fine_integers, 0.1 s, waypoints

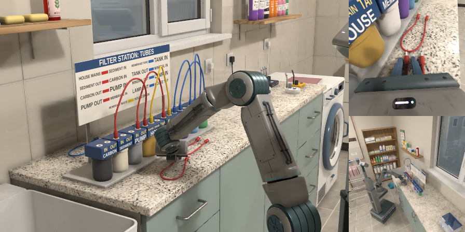R 341 -541 919, -16 -80 -57, -98 18 1, 24. Base. Camera 420 1108 1523, -5 -96 -26, -100 5 -2
34135,-54111,91883,14668,-17593,7519,2371,0,0,0

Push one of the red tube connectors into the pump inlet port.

34128,-54127,91954,14679,-17592,7514,0,-6,-1,-2
